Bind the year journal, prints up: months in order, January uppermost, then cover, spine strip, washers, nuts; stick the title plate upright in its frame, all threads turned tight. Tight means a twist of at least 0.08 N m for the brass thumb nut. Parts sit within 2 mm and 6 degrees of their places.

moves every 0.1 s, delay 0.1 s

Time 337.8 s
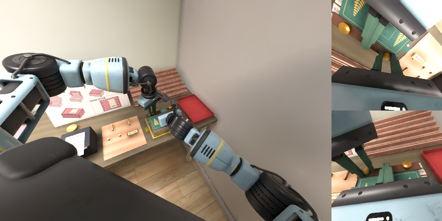C547 R493610358459536584590500544000e571593259 L480612350500600500435500424021e412539321 E522547

L500503502
L501504502
L501507503
L501511504
L501515505
L501520506
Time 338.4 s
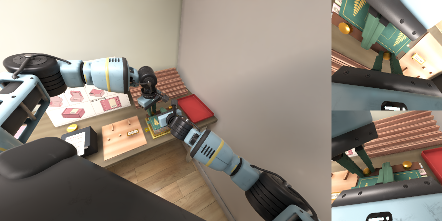C547 R493611358459536584590500544000e572593260 L481612351500600500435500424020e412540321 E522547

L500524507500502500500
L500524508500512500500
L500524508500522500500
R501505506499500500500 L500504506500494500500
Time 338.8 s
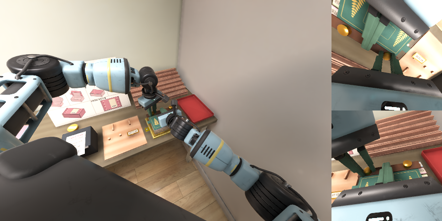C547 R493611358459536584590500544000e571593260 L481613352499600499429499429020e413540323 E522547

hold
hold
hold
R501505500
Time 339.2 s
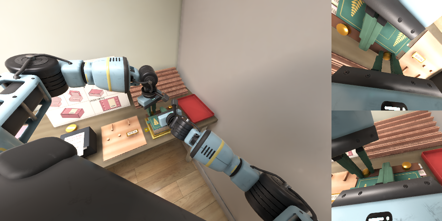C547 R493610358459535584590500544000e571593258 L480612350499600497433497426020e413540321 E522547

R501507501 L502505505501499499510
R502511500497501499500 L502505505501499499509
R504515499496502498500 L502505504502499499500
R505520498495502497500 L501503500503498498500
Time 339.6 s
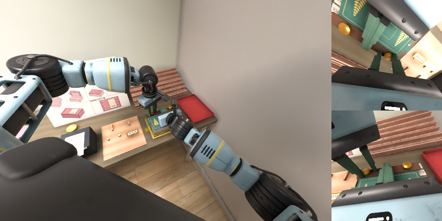C547 R493610358459536584590500544000e571593258 L481612351499600498433498425030e413540321 E522547

R505524499494501497500 L501502500503498498470
R505527499493501497500
R505530500
R506532500493502497500
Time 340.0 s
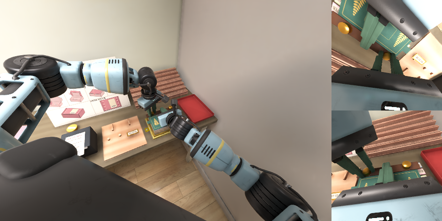C547 R493610358460537584590500543000e572593259 L481613350500600501435501424021e412540321 E522547

R506534500492502497500
R506536500491501496500
R506537500
R506537500491502496500
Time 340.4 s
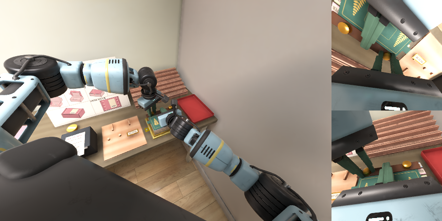C547 R493611358460537584590500543000e571593259 L480613351500600501435501424021e412540321 E522547

hold
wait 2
L503504504
L503507504
R507537501 L503511505
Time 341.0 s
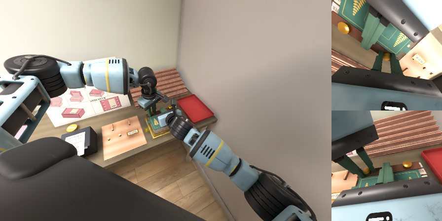C547 R493611358460537584590500543000e571593259 L480613351500600501435501424021e412540321 E522547

L503515507
L503521508
L503526509500501499500
L503527509501506499500
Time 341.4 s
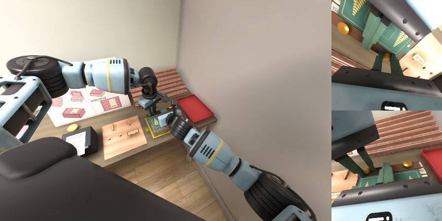C547 R493611358460537584590500543000e571593260 L481613352500600501435500424021e413541322 E522547

L503527509501511499500
L503527509501515499500
L502527510502516499500e503506501
L502527510502517500500
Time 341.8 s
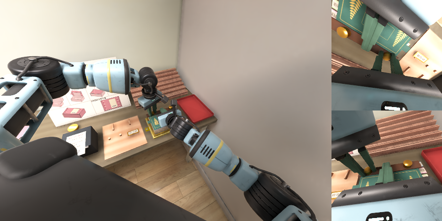C546 R493611358460537584590500543000e571593261 L481613352501600500427500432021e413542323 E522547

L502527510502517500500
R501506507499500500500 L501505507499499500500
L501505507499495500500
hold
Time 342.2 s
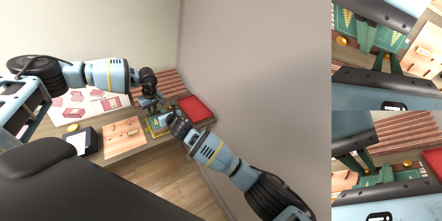C547 R493610358460535584590500543000e571594259 L481613351501600499419500441021e413540322 E522547

hold
hold
R505504500499501500500 L502506506502500500510
R507503498 L502506506502500500509
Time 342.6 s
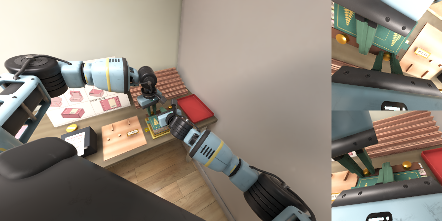C547 R493610358460536584590500543000e571593259 L481613350501600498420499440020e412540321 E522547

R506505498498501500500 L502506506501498500500
R503508499 L501505504501496500500
R501514500497500498500 L501505503501493500500
R502520501495500497500 L500505502502491500500
